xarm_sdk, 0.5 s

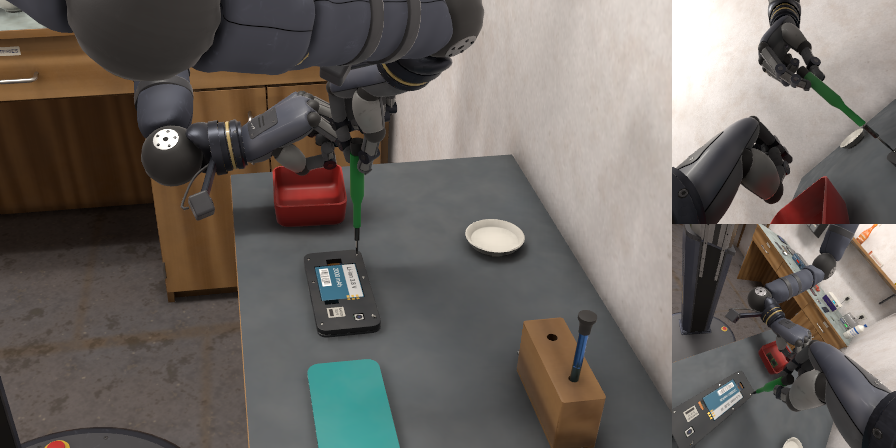R 474 -40 1021, 1 5 -100, -63 78 3, 1, tips 15 37 124, 15 62 125, 7 45 63, -10 43 56, -22 42 51. L 464 77 961, 83 26 -49, -51 2 -86, 0, tips 21 -44 81, 17 -48 124, 6 -44 74, -10 -40 66, -23 -38 60. Base. Camera 509 -868 1489, -6 83 -56, 100 7 -1
right.set_servo_cartesian([474.2, -40.0, 1021.4, 178.2, 2.3, -141.3])
right.set_gripper_position(8)
right.move_thumb(15.0, 37.3, 124.2)
right.move_index(15.3, 61.8, 125.1)
right.move_middle(6.7, 44.7, 63.1)
right.move_ring(-9.8, 43.1, 56.1)
right.move_little(-21.8, 41.5, 50.9)
left.set_servo_cartesian([463.9, 76.8, 961.1, -119.8, 8.5, -77.7])
left.set_gripper_position(0)
left.move_thumb(21.1, -44.0, 80.6)
left.move_index(17.2, -47.9, 124.4)
left.move_middle(6.1, -43.7, 74.1)
left.move_ring(-10.2, -40.4, 66.4)
left.move_little(-22.6, -38.3, 60.1)
base.move(0.0, 0.0, 0.0)

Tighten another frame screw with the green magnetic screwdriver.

right.set_servo_cartesian([474.6, -40.1, 1018.2, 178.0, 2.5, -143.4])
right.set_gripper_position(0)
right.move_thumb(17.4, 55.2, 117.4)
right.move_index(18.3, 42.9, 118.1)
right.move_middle(6.7, 44.8, 63.1)
right.move_ring(-10.0, 42.4, 55.7)
right.move_little(-21.2, 40.8, 51.5)
left.set_servo_cartesian([464.6, 77.3, 960.8, -119.8, 8.5, -77.7])
left.move_thumb(21.1, -43.9, 80.6)
left.move_index(16.8, -47.8, 125.0)
left.move_middle(5.9, -43.9, 74.8)
left.move_ring(-9.9, -40.3, 66.1)
left.move_little(-22.6, -38.4, 60.0)
base.move(0.2, -0.1, 0.0)
